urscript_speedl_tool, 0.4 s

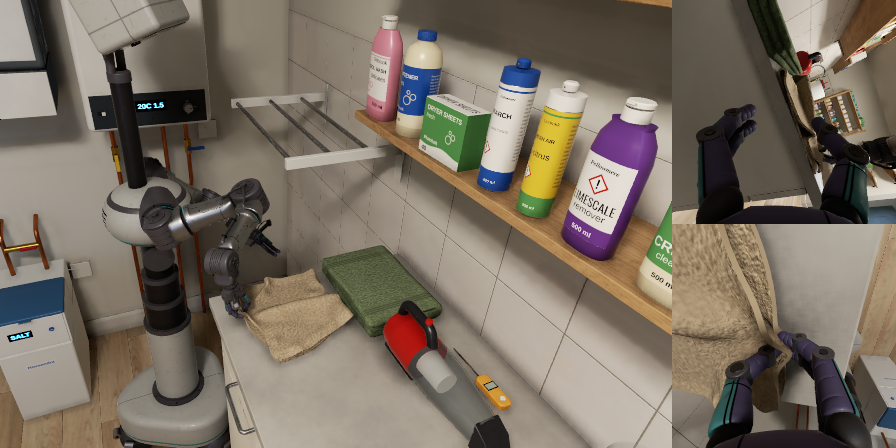R -193 823 912, 19 98 9, -88 21 -42, 0, tips 0 -5 95, 8 0 96, -8 5 97. L -146 820 1207, 74 8 -67, -28 -87 -41, 45, tips 0 29 96, 8 -28 97, -8 -28 97. Camera 843, 3 51 86, 100 -6 0

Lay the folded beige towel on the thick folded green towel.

speedl(in_tool([-0.001, 0.038, -0.009, 0.00, 0.00, 0.00]), a=5) # right
rq_move(188) # right
set_thumb([0.000, -0.090, 0.039]) # right
set_index([0.000, 0.085, 0.028]) # right
set_middle([0.000, 0.083, 0.029]) # right
speedl(in_tool([0.000, 0.000, 0.000, 0.00, 0.00, 0.00]), a=5) # left
rq_move(115) # left
set_thumb([0.000, 0.000, 0.000]) # left
set_index([0.000, 0.000, 0.000]) # left
set_middle([0.000, 0.000, 0.000]) # left
